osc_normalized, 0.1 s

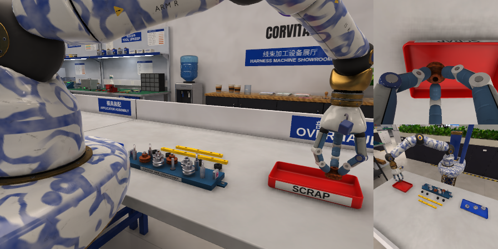R 516 -410 895, 0 1 -100, 51 86 1, 21, tips 0 -17 146, 16 9 147, -17 9 147. Base. Camera -94 -361 1111, 84 50 -22, 52 -86 0

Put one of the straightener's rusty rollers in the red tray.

[0.000, 0.000, 0.000, 0.000, 0.000, 0.000, 0.91, 0.000, 0.000, 0.000, 0.000, 0.000, 0.000, 0.000, 0.000, 0.000, 0.000, 0.000, 0.000]
